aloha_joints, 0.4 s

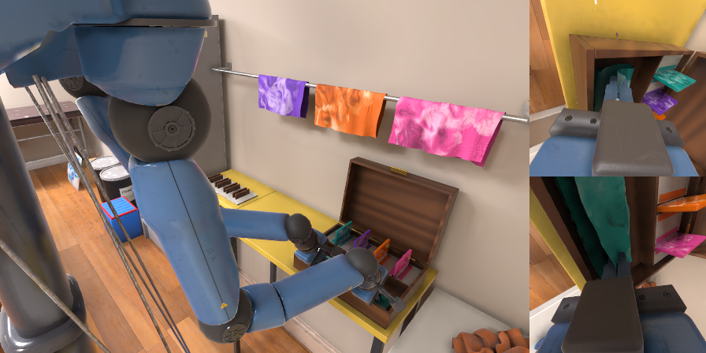R joints 11 3 90 11 -60 -109, 577 -276 36, 57 5 -82, 82 7 57, 6. L joints -42 20 67 -28 -64 144, 560 -91 35, 57 5 -82, 82 7 57, 6. Torso joints 795. Base. Camera -42 -568 693, 55 71 -44, 79 -61 1
[-0.733, 0.351, 1.171, -0.483, -1.124, 2.516, 0.06, 0.193, 0.058, 1.567, 0.188, -1.042, -1.899, 0.06, 0.795, 0.000, 0.000, 0.000]

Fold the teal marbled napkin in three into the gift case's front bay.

[-0.733, 0.353, 1.168, -0.483, -1.123, 2.516, 0.21, 0.193, 0.057, 1.569, 0.188, -1.043, -1.899, 0.21, 0.795, 0.000, 0.000, 0.000]
